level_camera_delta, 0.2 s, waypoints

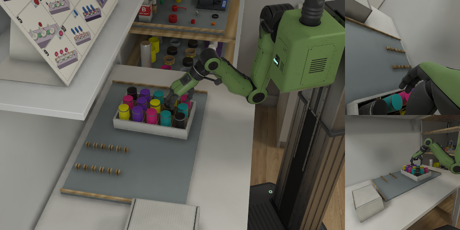R 31 1116 1345, -13 97 22, -88 -2 -48, 59, tips 15 10 124, 24 83 125, 6 83 125, -10 40 65. Base. Camera 1293, 0 66 75, 100 0 0

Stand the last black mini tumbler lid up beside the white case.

R501477501500500500501t500500500i500500500m500500500r500500501 B500500500
